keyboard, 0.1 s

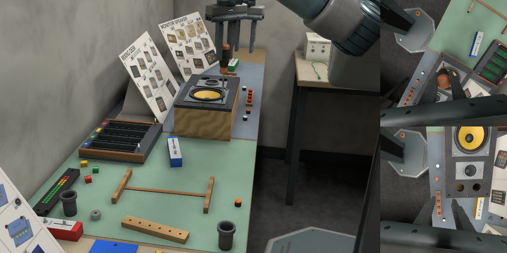R 215 420 1632, -1 100 0, -94 0 35, 46. L 116 375 1366, 0 100 1, -89 0 -46, 29. Base. Camera 1451, 0 42 91, 100 -1 0

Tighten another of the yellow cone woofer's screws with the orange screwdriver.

L> e11 x29
